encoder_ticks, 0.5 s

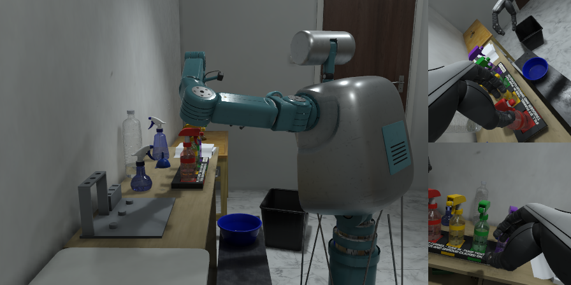R joints 68 32 -41 105 73 -55 27, 578 -28 950, -4 64 -77, 81 47 35, 32, tips 15 24 124, 21 70 125, 4 71 125. L joints 120 68 -76 112 107 -81 0, 481 269 1025, -6 6 -100, -67 73 8, 36, tips 15 -21 124, 24 -72 125, 7 -73 125. Torso joints 170. Base. Camera -521 1212 1225, 69 -69 -21, -71 -71 -2
2820,2417,1585,3243,2878,1421,2350,32,15,24,124,21,70,125,4,71,125,3415,2827,1184,3319,3263,1122,2049,36,15,-21,124,24,-72,125,7,-73,125,170,0,0,2048

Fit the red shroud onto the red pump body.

2820,2417,1585,3243,2877,1421,2351,32,15,23,124,21,70,125,4,71,125,3457,2857,1235,3430,3314,1082,2156,36,15,-21,124,24,-72,125,7,-73,125,170,0,0,2048
